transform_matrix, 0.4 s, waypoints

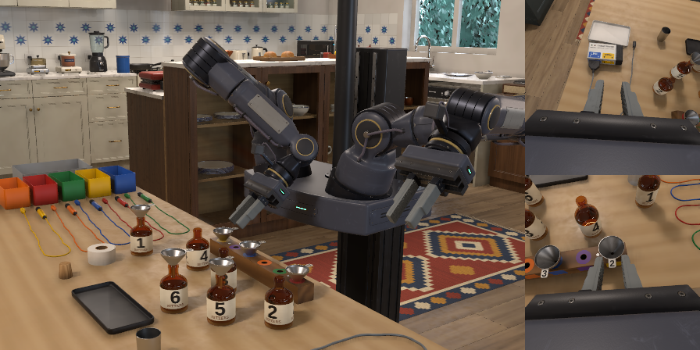R 379 68 75, 74 -14 -66, -19 -98 0, 26. L 461 586 221, 74 0 -67, 0 -100 0, 26. Camera 1227 1161 499, -63 -75 -22, -77 64 1
right matrix: 0.645 -0.186 0.741 0.379 -0.121 -0.982 -0.142 0.068 0.754 0.002 -0.656 0.075; gripper: 0.026
left matrix: 0.667 0.000 0.745 0.461 0.001 -1.000 -0.001 0.586 0.745 0.001 -0.667 0.221; gripper: 0.026

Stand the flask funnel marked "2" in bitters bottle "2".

right matrix: 0.646 -0.185 0.741 0.383 -0.121 -0.983 -0.140 0.067 0.754 0.000 -0.657 0.065
left matrix: 0.667 0.000 0.745 0.461 0.001 -1.000 -0.001 0.585 0.745 0.002 -0.667 0.221
